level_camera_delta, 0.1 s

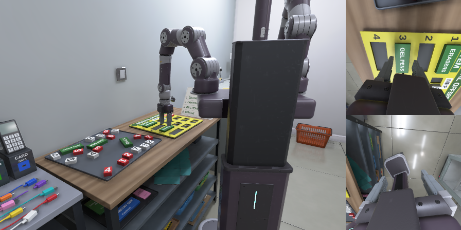R 582 218 1088, 0 100 0, 95 0 -30, 94. L -53 400 1128, 0 100 0, -72 0 70, 53. Base. Camera 457, -1 30 96, 100 2 0

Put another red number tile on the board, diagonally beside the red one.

R500500500500500500500 L481481487500537500500 B500500500
